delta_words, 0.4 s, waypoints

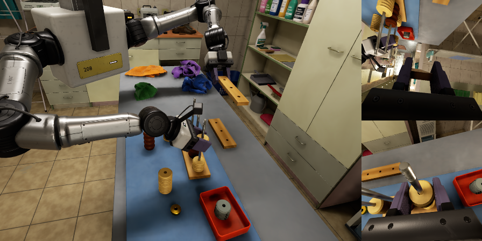R 88 401 459, 85 50 15, 18 0 -98, 41. L 168 295 690, 13 67 -73, 98 0 18, 35. Camera 553, 3 58 81, 100 -5 0

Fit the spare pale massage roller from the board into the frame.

R down 54 tipaway 0 close 10 L right 0 tipaway 0 close 35
